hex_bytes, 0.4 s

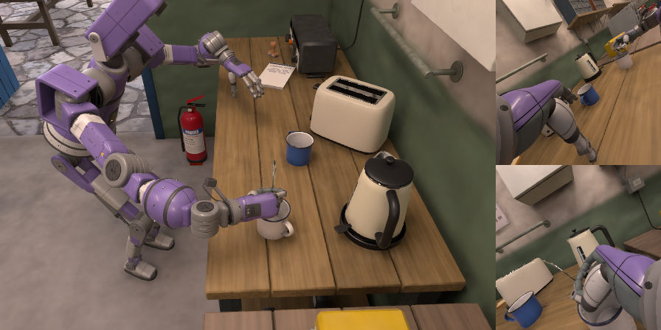R 62 701 695, 40 39 82, 91 -23 -34, 0, tips 19 38 105, 20 51 109, 6 45 63, -10 43 56. L -20 684 1170, 25 93 -26, -69 36 63, 96, tips 15 12 123, 21 -106 124, 4 -106 125, -13 -107 122. Camera 1691, -1 66 75, 100 2 0

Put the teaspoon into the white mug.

7007CD855800800800FFF800800800800800800800800800800800800800800800800800800000800800800800800800800800800800800800
